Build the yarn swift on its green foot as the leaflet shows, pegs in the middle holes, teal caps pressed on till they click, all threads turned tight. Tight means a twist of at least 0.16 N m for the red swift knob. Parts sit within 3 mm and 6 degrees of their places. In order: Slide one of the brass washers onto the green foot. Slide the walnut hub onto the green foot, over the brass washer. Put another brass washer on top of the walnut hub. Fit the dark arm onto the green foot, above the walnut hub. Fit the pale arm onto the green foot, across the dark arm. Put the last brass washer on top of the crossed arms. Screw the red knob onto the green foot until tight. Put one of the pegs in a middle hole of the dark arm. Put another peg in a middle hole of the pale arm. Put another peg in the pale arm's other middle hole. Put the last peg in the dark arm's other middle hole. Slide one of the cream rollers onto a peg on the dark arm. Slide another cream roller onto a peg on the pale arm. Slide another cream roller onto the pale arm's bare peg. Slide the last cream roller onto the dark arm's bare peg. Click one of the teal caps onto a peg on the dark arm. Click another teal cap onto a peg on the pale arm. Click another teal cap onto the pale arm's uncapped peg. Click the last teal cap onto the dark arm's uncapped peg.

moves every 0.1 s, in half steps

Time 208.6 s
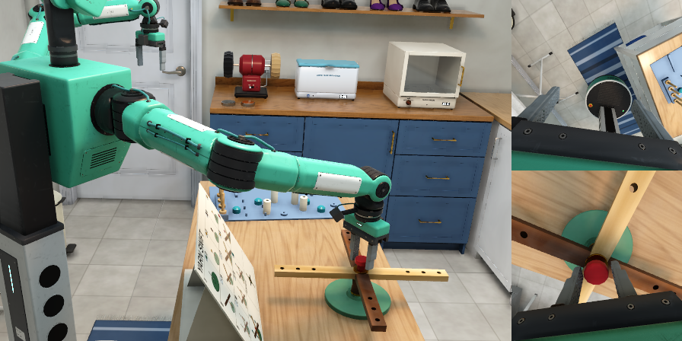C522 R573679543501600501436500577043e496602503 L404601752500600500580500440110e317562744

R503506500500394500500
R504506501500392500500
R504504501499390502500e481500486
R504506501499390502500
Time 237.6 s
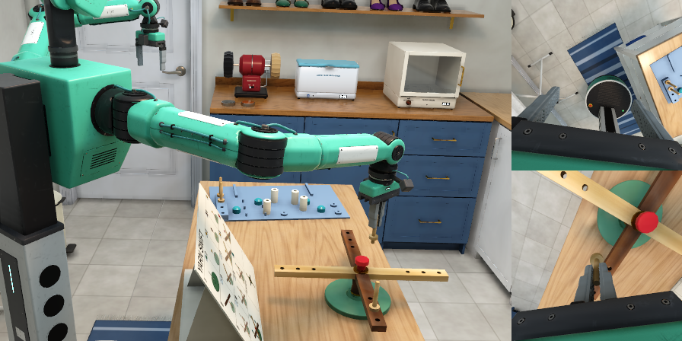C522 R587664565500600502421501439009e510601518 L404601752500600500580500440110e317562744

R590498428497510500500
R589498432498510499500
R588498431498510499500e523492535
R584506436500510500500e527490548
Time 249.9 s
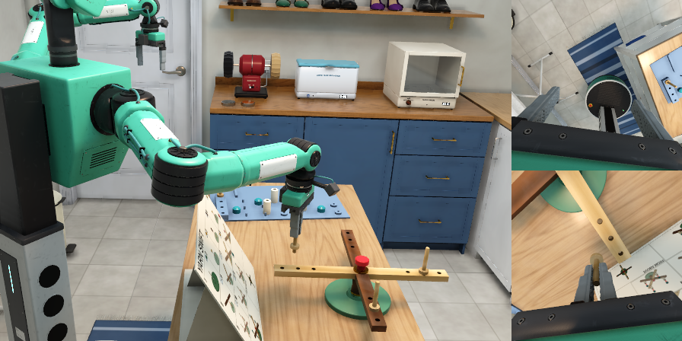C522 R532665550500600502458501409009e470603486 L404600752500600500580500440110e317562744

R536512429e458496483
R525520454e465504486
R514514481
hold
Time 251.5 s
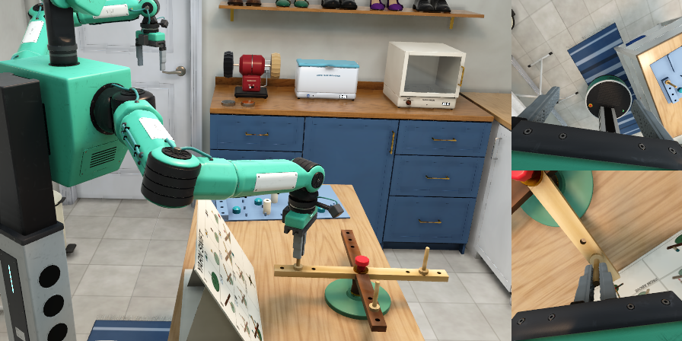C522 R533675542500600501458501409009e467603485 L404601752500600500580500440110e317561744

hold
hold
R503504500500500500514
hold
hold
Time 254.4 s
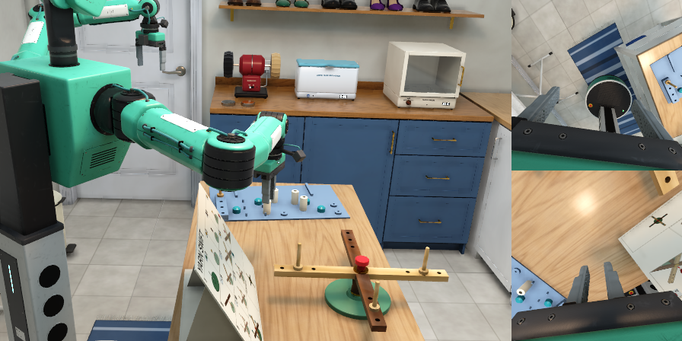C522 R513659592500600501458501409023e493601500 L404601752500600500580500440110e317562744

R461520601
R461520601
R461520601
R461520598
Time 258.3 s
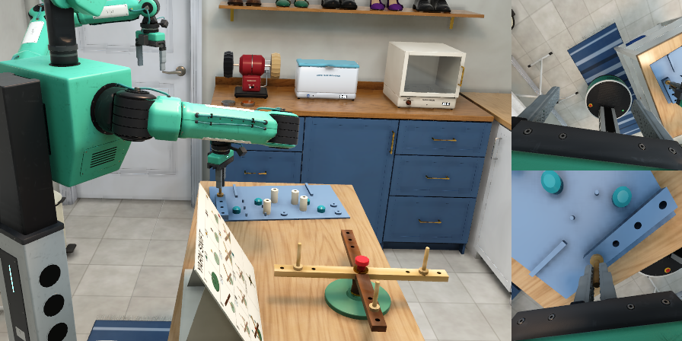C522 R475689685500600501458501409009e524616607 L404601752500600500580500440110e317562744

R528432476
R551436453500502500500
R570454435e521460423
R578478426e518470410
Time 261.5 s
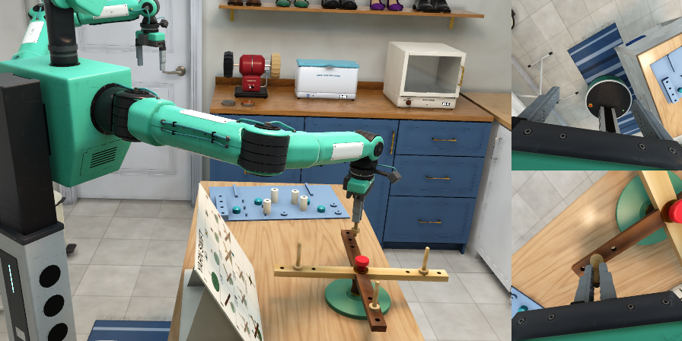C522 R575668581501600501458502409009e511600519 L404601752500600500580500440110e317562744

R487516508
R495516504
R502516501
R503520502
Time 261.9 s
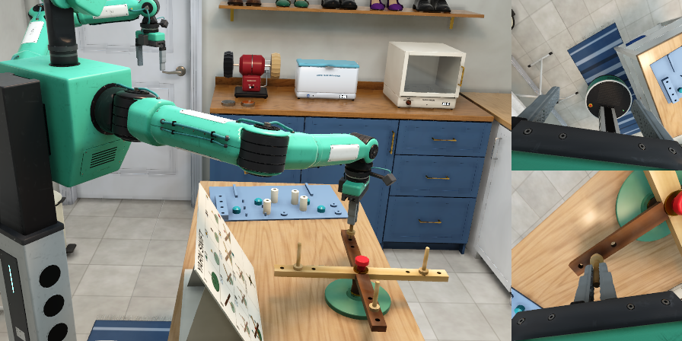C522 R573670582501600501458502409009e511600519 L404601752500600500580500440110e317562744

R504526501
R503530500
R503522500
R504512501
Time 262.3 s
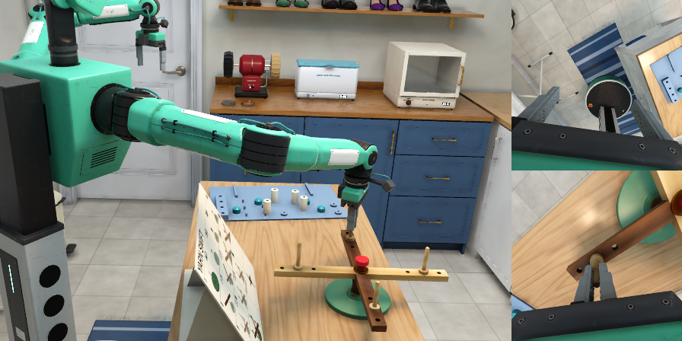C522 R573674582501600501458502409009e511601519 L404601752500600500580500440110e317562744

hold
hold
R504504501499500502514
hold
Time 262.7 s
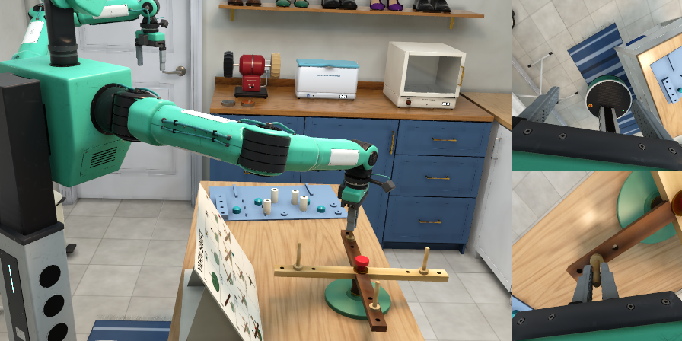C522 R573674582500600501458501409022e511601520 L404601752500600500580500440110e317562744

hold
hold
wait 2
R504476501
R504446505
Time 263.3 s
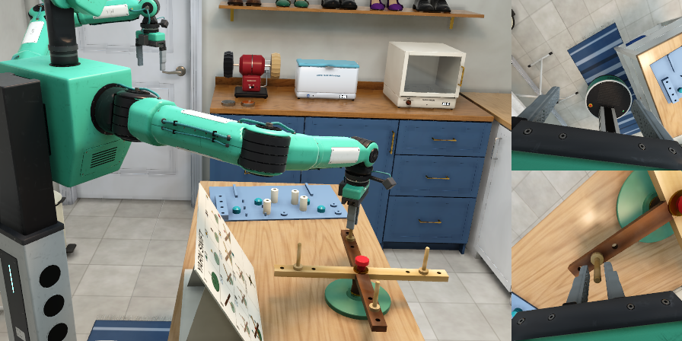C522 R573670582500600501458501409023e511601519 L404601752500600500580500440110e317562744

R495428526
R487432553500500500518
R481466581
R477506600
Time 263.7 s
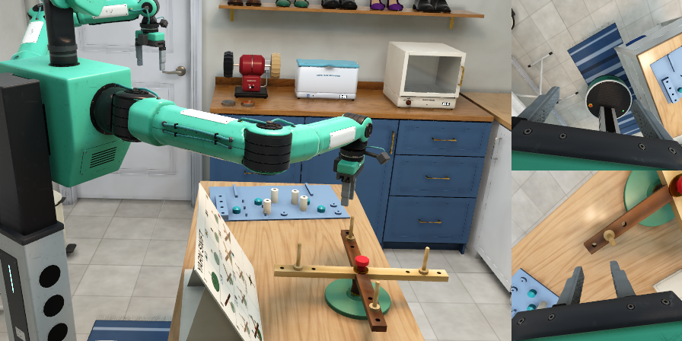C522 R569659595501600501458501409041e513600522 L404601752500600500580500440110e317562744

R474530608
R474536608
R472538607
R470538605e529506562
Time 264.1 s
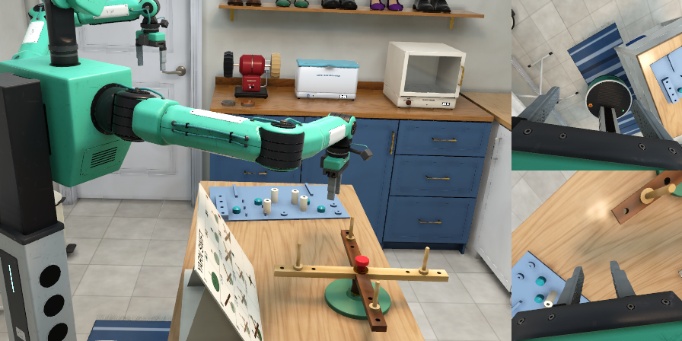C522 R563666618500600501457501409041e520604535 L404601752500600500580500440110e317562744

R472538607e526504565
R474538608
R472540607
R473538605
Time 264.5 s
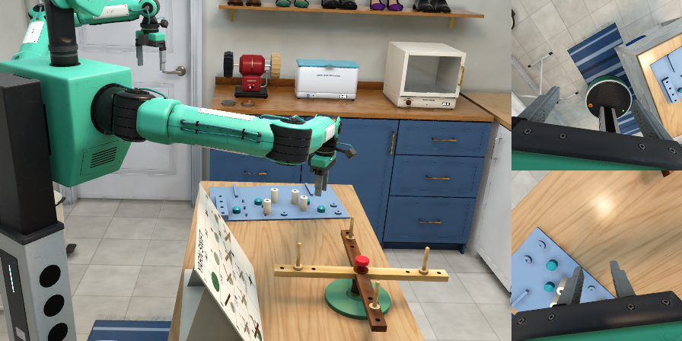C522 R556673641500600501457501410041e526607552 L404601752500600500580500440110e317562744

R472538607
R473538602500498500500
R473538602
R474538598
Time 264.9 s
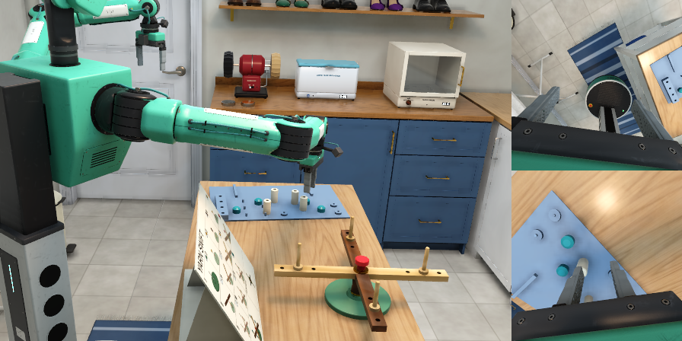C522 R550680663500600500458500409041e529612572 L404601752500600500580500440110e317562744

R482540574e499508562
R492536544e498502536
R498524519e499498514
Re502492501
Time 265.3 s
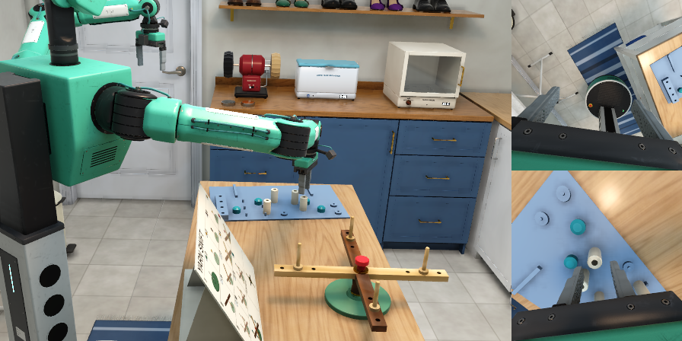C522 R548686671500600500458500409041e529615583 L404601752500600500580500440110e317561744

R503504502
hold
hold
hold
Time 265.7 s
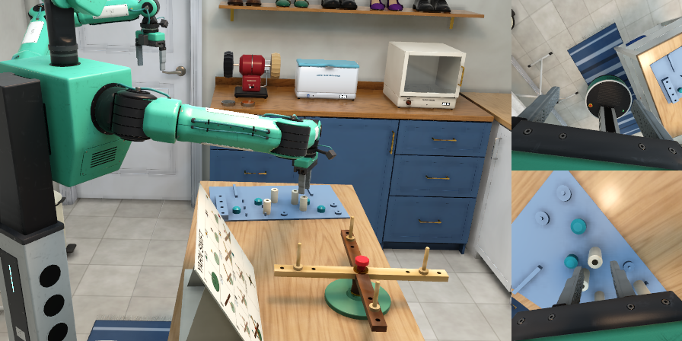C522 R548685671500600501458501409041e529614583 L404601752500600500580500440110e317562744

R505534504
R506562505
R505570504
R503558502
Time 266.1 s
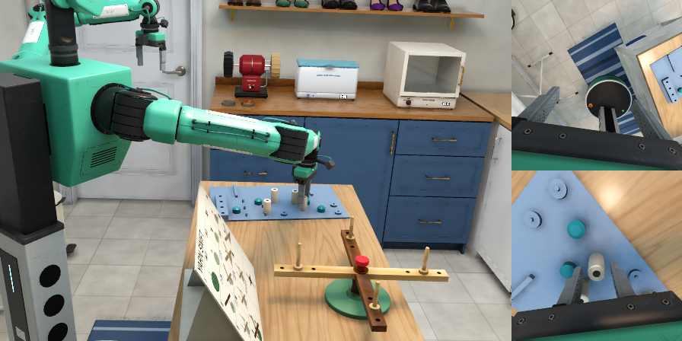C522 R548696672500600501458500409041e528618585 L404601752500600500580500440110e317562744

R502536501
R503516500
hold
R504504501500500500460
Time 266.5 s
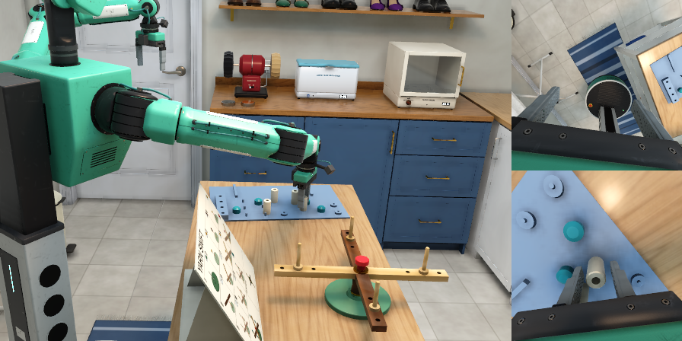C522 R548699672500600501458501409041e528620586 L404601752500600500580500440110e317562744

hold
hold
hold
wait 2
R503478502
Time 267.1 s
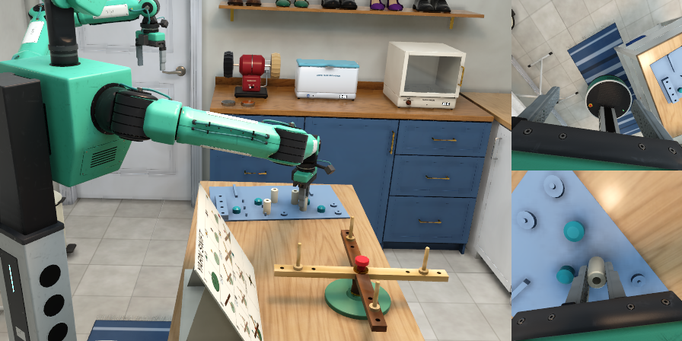C522 R548699672500600501458501409025e528620586 L404601752500600500580500440110e317562744

R503446502
R504418501
R505406496
R508404479
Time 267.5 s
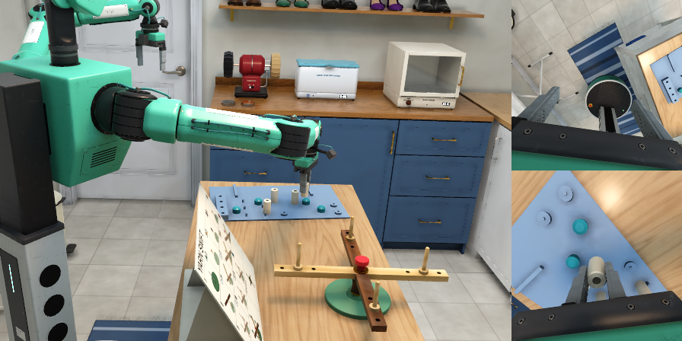C522 R548682671501600501458501409025e529614582 L404601752500600500580500440110e317562744

R511416456
R517440428
R520464407
R523482397
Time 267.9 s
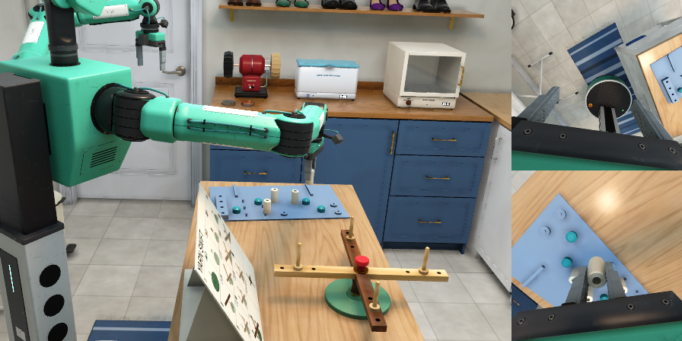C522 R550668657501600501458501409025e529608567 L404601752500600500580500440110e317562744

R524492393
R522496394
R521496396
R522494394
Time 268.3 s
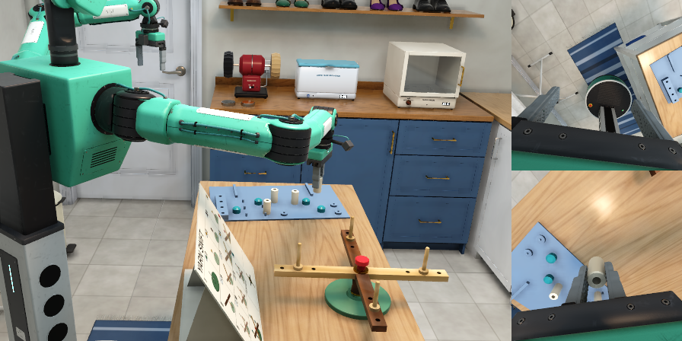C522 R554666634501600501458501409025e525605547 L404601752500600500580500440110e317562744

R522494394
R522494394
R522496394
R522496394
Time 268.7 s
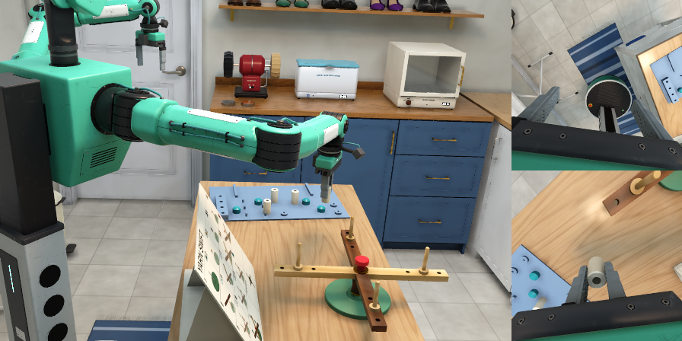C522 R558664611501600501458501409025e517602529 L404601752500600500580500440110e317562744

R522496394
R522494394
R521494396
R522494394e445490431
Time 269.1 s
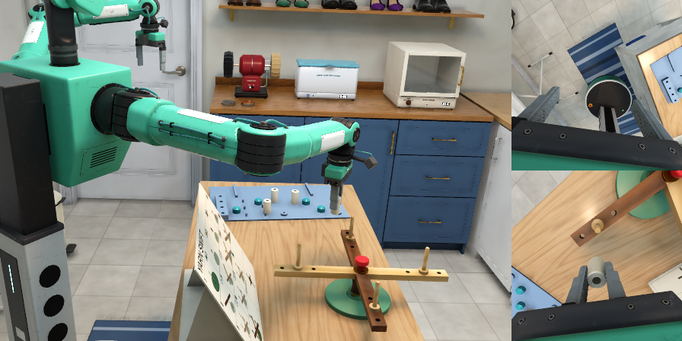C522 R562662588501600501458501409025e508599515 L404601752500600500580500440110e317562744

R522496394e444494435
R524494393e445492441
R522494394e445488446
R522496391e446490449
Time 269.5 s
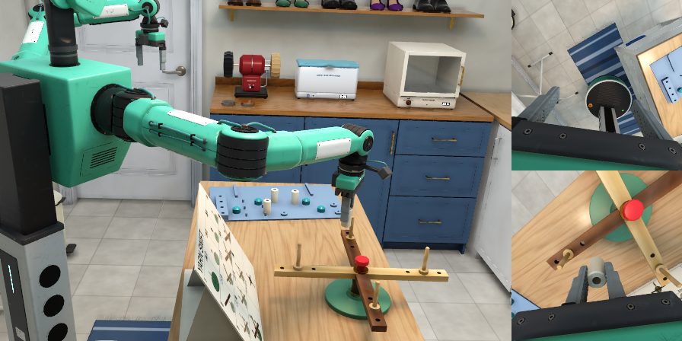C522 R566660565501600501458501409025e499598505 L404601752500600500580500440110e317562744

R524496393e446498452
R524494393
R522496394
R522496394
